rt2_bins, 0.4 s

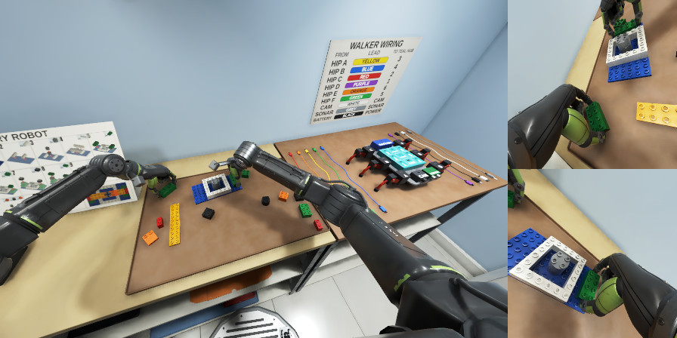R 604 14 29, -2 1 -100, 95 30 -1, 38, tips 16 10 124, 16 83 125, 6 45 63, -10 43 56, -22 42 51. L 584 288 25, 0 0 -100, -77 64 0, 38, tips 15 -10 124, 15 -82 125, 6 -45 63, -10 -42 56, -22 -42 51. Base. Camera 103 -7 547, 73 -9 -68, -12 -99 0

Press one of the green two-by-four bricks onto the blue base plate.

0 128 129 136 129 125 129 194 128 128 128 128 128 128 128 128 128 128 128 128 128 128 128 128 128 128 128 128 128 193 128 128 128 128 128 128 128 128 128 128 128 128 128 128 128 128 128 128
